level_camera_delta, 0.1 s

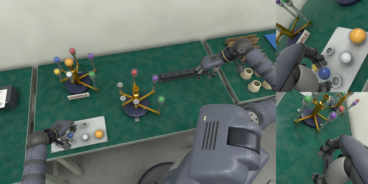R 338 805 599, 0 100 0, -100 0 5, 37, tips 15 21 124, 24 73 125, 6 73 125, -10 41 66, -22 39 59. L -322 928 338, 0 100 0, -31 0 -95, 34, tips 15 -21 124, 24 -70 125, 7 -70 125, -10 -40 59, -21 -40 54. Base. Camera 1008, 1 85 53, 100 -1 0

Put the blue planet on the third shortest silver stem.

R500500500500500500499t500501500r500500500l500500500 L526455527500500500486t501489498i499506498m500504499r500499498l500499498 B500500500
